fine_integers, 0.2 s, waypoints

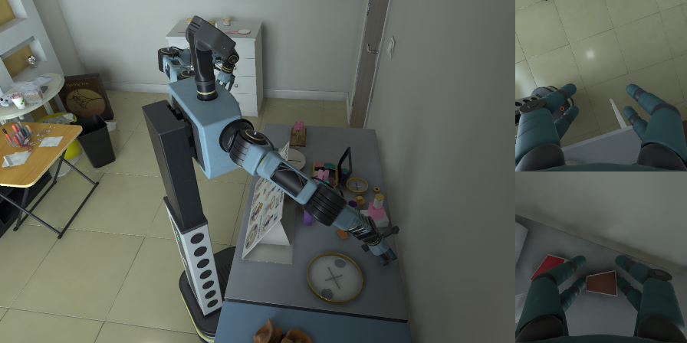R 480 -513 805, 52 -16 -84, -29 -96 0, 39, tips 19 -28 131, 19 27 131, -19 30 131, -19 -30 131. L 339 580 1022, -18 27 -94, 84 54 -1, 67, tips 19 42 131, 19 -42 131, -19 -41 131, -19 42 131. Base. Camera -294 -975 1926, 35 66 -66, 87 -49 -3
47983,-51257,80516,29026,-4270,8623,3898,1857,-2803,13102,1857,2715,13089,-1857,2990,13145,-1857,-2968,13133,33941,57958,102234,-13632,-24891,-2212,6726,1857,4190,13103,1857,-4156,13081,-1857,-4133,13079,-1857,4153,13085,0,0,0

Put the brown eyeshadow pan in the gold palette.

48004,-51354,80581,29041,-4273,8623,4089,1857,-2858,13155,1857,2902,13141,-1857,2685,13138,-1857,-2827,13155,33977,57916,102258,-13631,-24888,-2216,6719,1857,4209,13103,1857,-4186,13081,-1857,-4163,13080,-1857,4110,13086,9,1,4
